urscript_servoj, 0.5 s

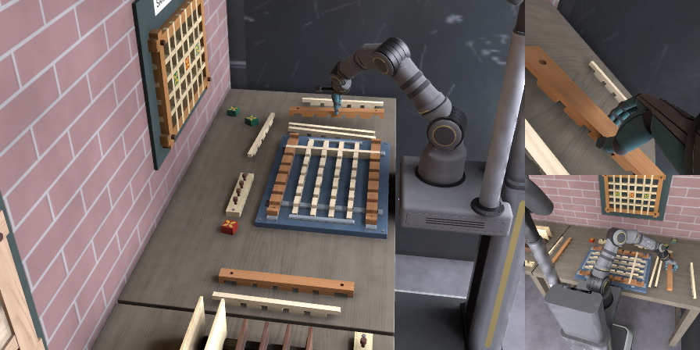R joints 12 39 -37 96 -12 26 60, 406 -389 46, 1 0 -100, 4 -100 0, 28, tips 13 19 105, 18 59 105, 3 59 105. Torso joints 522. Base. Camera 275 1659 1072, 17 -83 -54, -98 -18 -2
servoj([0.2141, 0.6824, -0.6417, 1.6747, -0.2093, 0.4546, 1.0465])
rq_move(166)
set_thumb([0.013, 0.019, 0.105])
set_index([0.018, 0.059, 0.105])
set_middle([0.003, 0.059, 0.105])
set_torso([0.522])
set_base([0.000, 0.000, 0.0000])

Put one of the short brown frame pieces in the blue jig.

servoj([-0.0419, 0.5348, -0.7751, 1.8441, -0.3020, 0.5125, 1.1902])
rq_move(212)
set_thumb([0.013, 0.023, 0.104])
set_index([0.018, 0.057, 0.105])
set_middle([0.003, 0.057, 0.105])
set_base([0.000, 0.000, -0.0001])
